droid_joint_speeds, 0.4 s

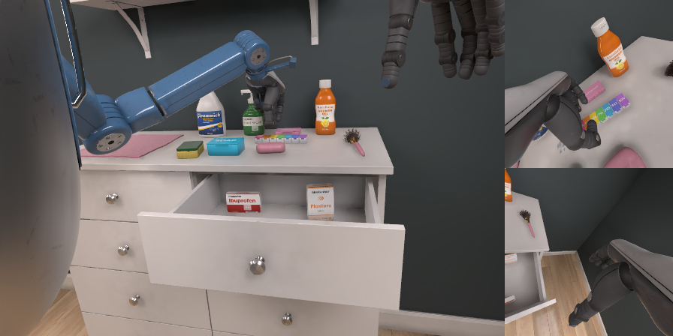R joints 99 25 -91 115 -119 89 -90, 674 36 410, 0 0 -100, 100 0 0, 136, tips 21 -15 175, 30 148 177, 6 149 178, -18 150 173, -40 147 146. L joints 28 47 -11 94 21 -86 48, 782 617 229, 4 3 -100, -75 -66 -5, 28, tips 23 -32 155, 23 -101 156, 9 -62 105, -14 -57 94, -30 -55 85. Torso joints 421. Camera 168 -298 454, 46 83 -32, 86 -51 -7

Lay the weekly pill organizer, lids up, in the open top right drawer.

[0.00, 0.00, 0.00, 0.00, 0.00, 0.00, 0.00, 0.00, 0.000, 0.000, 0.000, 0.000, 0.000, 0.000, 0.000, 0.000, 0.000, 0.000, 0.000, 0.000, 0.000, 0.000, 0.000, -0.07, -0.07, -0.03, -0.06, -0.15, 0.07, 0.13, 0.80, 0.000, 0.000, 0.000, 0.000, 0.000, 0.000, 0.000, 0.000, 0.000, 0.000, 0.000, 0.000, 0.000, 0.000, 0.000, 0.000]
